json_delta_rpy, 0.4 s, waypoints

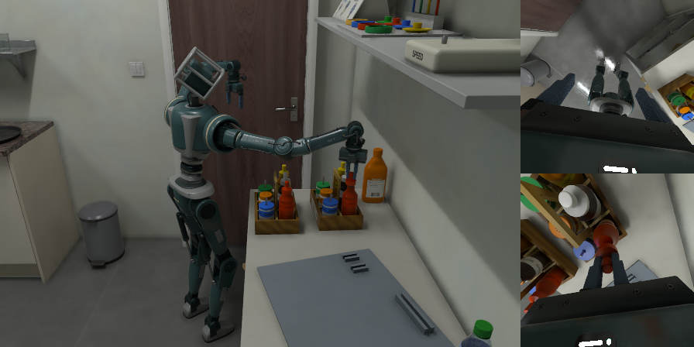R 379 -713 251, 1 1 -100, 53 -85 0, 18. L 334 114 407, 0 0 -100, 0 -100 0, 110. Base. Camera -893 -1765 982, 55 73 -41, 80 -60 -1

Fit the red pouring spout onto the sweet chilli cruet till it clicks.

{"right": {"position": {"x": 7.8, "y": 0.2, "z": -12.2}, "rotation": {"roll": -0.3, "pitch": 0.1, "yaw": 0.0}, "grip": 0.00}, "left": {"position": {"x": -0.3, "y": -0.3, "z": 0.2}}, "base": {"forward": 0.1, "left": -0.1, "turn_left": 0.0}}
